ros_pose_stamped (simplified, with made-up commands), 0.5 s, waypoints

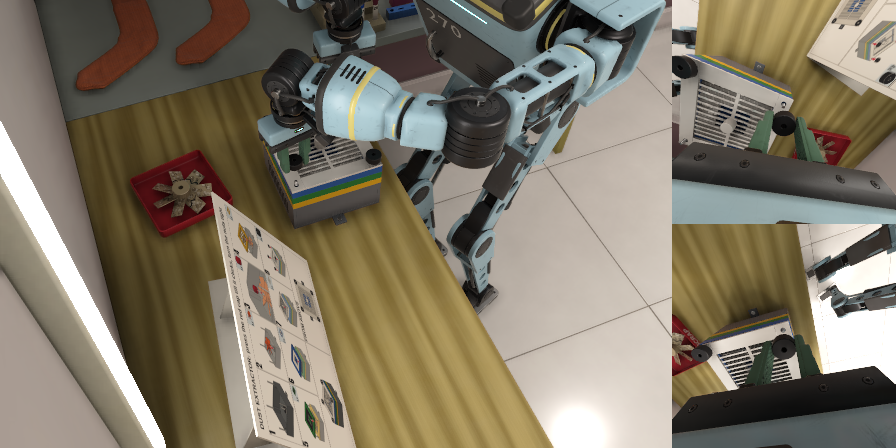R 324 -115 194, 0 0 -100, -93 37 0, 30. L 533 -13 194, 0 -1 -100, 99 -15 0, 30. Base. Camera 1068 720 1240, -39 -44 -81, -76 65 0
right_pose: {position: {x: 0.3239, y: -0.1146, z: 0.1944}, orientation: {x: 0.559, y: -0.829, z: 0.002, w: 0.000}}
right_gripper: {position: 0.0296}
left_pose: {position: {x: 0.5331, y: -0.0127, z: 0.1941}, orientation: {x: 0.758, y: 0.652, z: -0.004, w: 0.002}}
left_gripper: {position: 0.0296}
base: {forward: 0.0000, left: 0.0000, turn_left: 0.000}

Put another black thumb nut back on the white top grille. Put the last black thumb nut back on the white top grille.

right_pose: {position: {x: 0.3254, y: -0.1142, z: 0.1575}, orientation: {x: 0.625, y: -0.780, z: 0.002, w: 0.000}}
right_gripper: {position: 0.0001}
left_pose: {position: {x: 0.5326, y: -0.0121, z: 0.1569}, orientation: {x: 0.709, y: 0.705, z: -0.004, w: 0.002}}
left_gripper: {position: 0.0000}
base: {forward: -0.0001, left: 0.0002, turn_left: 0.001}
